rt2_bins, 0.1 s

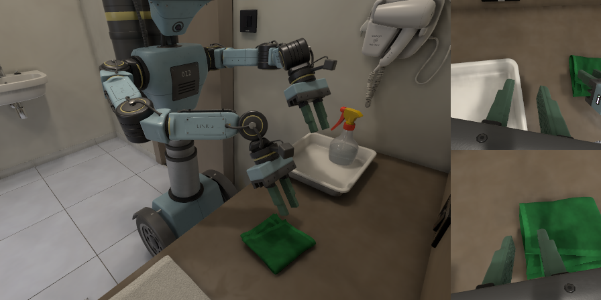R 705 -200 833, 59 -7 -81, -10 -100 1, 30. L 672 -12 965, 57 -21 -79, -34 -94 0, 30. Camera 894 -608 1239, -60 63 -50, 73 68 -3

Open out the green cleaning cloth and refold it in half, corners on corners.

0 128 128 123 128 128 128 186 128 128 123 128 128 128 186
